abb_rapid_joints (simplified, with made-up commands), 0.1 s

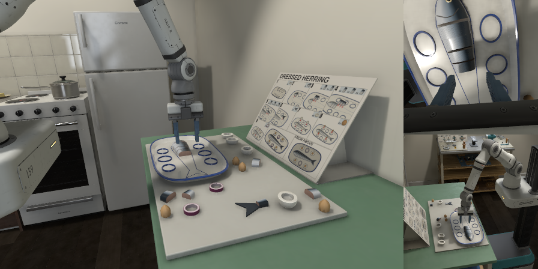R joints -29 46 105 0 28 -52, 523 255 78, 1 1 -100, 99 -16 1, 53. Torso joints 590. Camera 350 -506 327, 27 92 -29, 95 -29 -4
MoveAbsJ [-28.8,46.4,105.1,0.2,27.7,-52.5], v10, fine, tool0;
g_MoveTo 53.2;
Set_torso [589.8];

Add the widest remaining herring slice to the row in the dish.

MoveAbsJ [-24.6,47.2,101.5,0.8,30.6,-36.1], v300, fine, tool0;
